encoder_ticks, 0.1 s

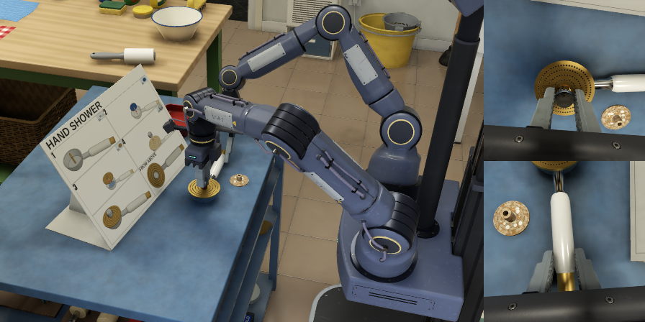R joints 0 41 8 84 9 54 91, 536 -69 19, 0 53 -85, 100 0 0, 26. L joints -6 43 22 76 -35 75 -151, 536 87 59, 0 0 -100, -12 -99 0, 24. Torso joints 369. Base. Camera 131 1280 1030, 20 -78 -59, -97 -25 1
2045,2511,2135,3007,2147,2665,3080,26,1982,2534,2302,2911,1652,2905,333,24,369,0,0,2048

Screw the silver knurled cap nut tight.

2044,2512,2134,3006,2146,2667,3081,0,2003,2542,2338,2913,1629,2912,165,0,369,0,0,2048
